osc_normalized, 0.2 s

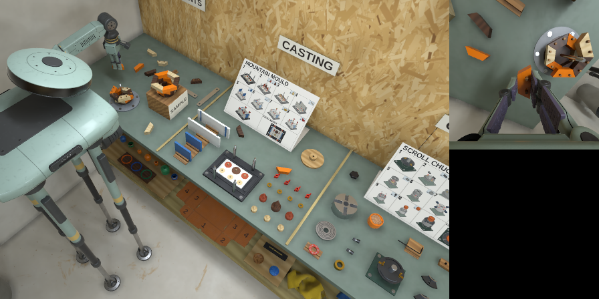R 573 315 152, 0 0 -100, -86 -51 0, 23. Base. Camera -208 -934 1318, 49 33 -81, 62 -78 5

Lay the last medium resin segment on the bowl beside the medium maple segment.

[-0.054, -0.132, 0.082, 0.006, -0.001, 0.397, 0.79, 0.000, 0.000, 0.000]
